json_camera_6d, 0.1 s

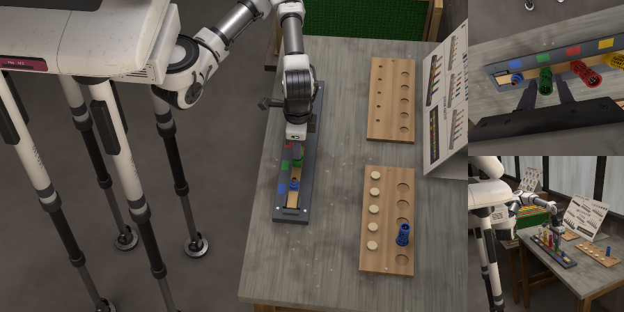R 159 -21 1763, 7 62 78, 15 -78 61, 36. Base. Camera 2352, -7 -62 -78
{"arm": {"position": [0.159, -0.021, 1.763], "rotation": [-0.986, -0.080, 0.148, 0.154, -0.777, 0.610], "gripper": 0.036}, "base": [0.000, 0.000, 0.000]}

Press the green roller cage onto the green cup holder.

{"arm": {"position": [0.159, -0.021, 1.763], "rotation": [-0.986, -0.078, 0.150, 0.154, -0.781, 0.605], "gripper": 0.036}, "base": [0.000, 0.000, 0.000]}
